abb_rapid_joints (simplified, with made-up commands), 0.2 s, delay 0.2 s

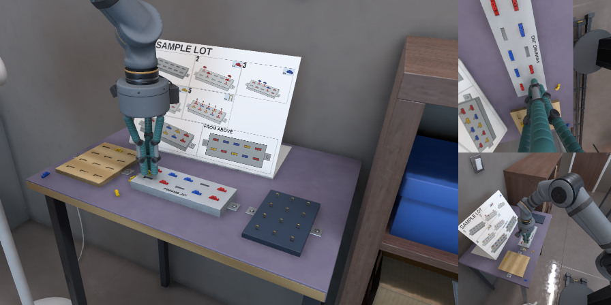R joints -7 30 53 85 -13 48 24, 616 -147 48, 0 0 -100, -86 -51 0, 8. Torso joints 772. Base. Camera 88 -580 441, 81 37 -46, 43 -90 4
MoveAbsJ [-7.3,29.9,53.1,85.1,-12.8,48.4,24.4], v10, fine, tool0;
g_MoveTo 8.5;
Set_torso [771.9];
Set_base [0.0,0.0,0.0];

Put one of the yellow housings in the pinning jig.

MoveAbsJ [-7.5,30.0,54.2,85.1,-12.4,47.2,24.8], v30, fine, tool0;
g_MoveTo 7.5;
Set_base [0.0,0.2,0.0];
